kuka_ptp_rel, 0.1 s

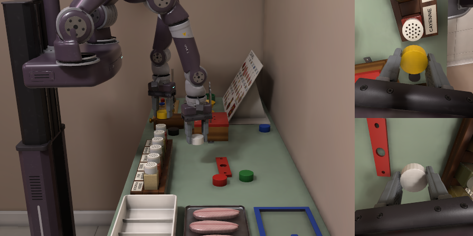R joints -17 41 56 66 1 17 -92, 417 -79 109, 0 1 -100, -95 -30 0, 46. L joints -19 39 38 115 3 -12 83, 289 115 141, 0 1 -100, -92 38 1, 46. Torso joints 891. Base. Camera 415 -1520 649, -4 95 -31, 100 3 -3

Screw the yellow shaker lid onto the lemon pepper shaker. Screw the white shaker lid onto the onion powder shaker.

R: PTP_REL {A1 3.44, A2 -3.97, A3 2.35, A4 4.44, A5 0.98, A6 -2.80, A7 -7.03}
R: GRIP(36.0)
L: PTP_REL {A1 -4.46, A2 -0.81, A3 -0.11, A4 -0.91, A5 0.11, A6 1.82, A7 14.46}
L: GRIP(35.8)
